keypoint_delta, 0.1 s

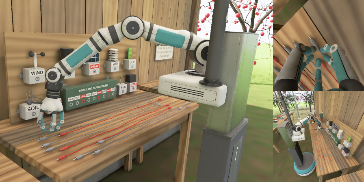R -379 467 1027, -10 99 -13, 59 16 79, 30, tips 0 -23 147, 21 -7 146, 14 18 146, -14 18 146, -21 -7 146. Base. Camera 514, 1 25 97, 100 -6 0

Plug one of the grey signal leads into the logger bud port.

R489514484497499497502500504t500501500i500500500m500500500r500500500l500500500 B500500500
